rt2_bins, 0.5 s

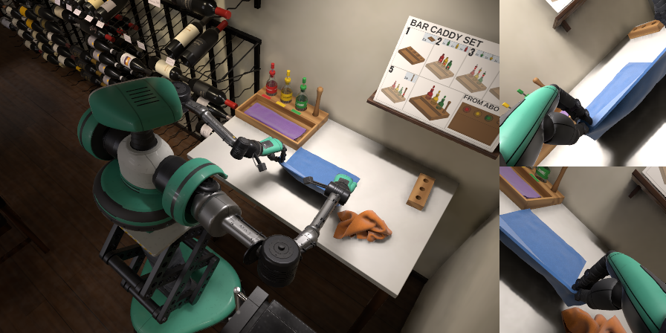R 464 -462 122, 14 4 -99, 97 19 15, 0, tips 13 42 125, 24 49 125, 6 52 126, -10 43 56, -22 42 51. L 467 -207 124, 33 -12 -94, -88 32 -35, 0, tips 11 -45 124, 23 -51 125, 6 -56 126, -10 -43 56, -22 -42 51. Base. Camera -306 -697 1169, 49 41 -77, 63 -78 -1

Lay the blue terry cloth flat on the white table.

0 104 132 105 128 128 128 255 128 128 128 128 128 128 128 128 128 128 128 128 128 128 128 104 129 104 128 128 128 255 128 128 128 128 128 128 128 128 128 128 128 128 128 128 128 128 128 128
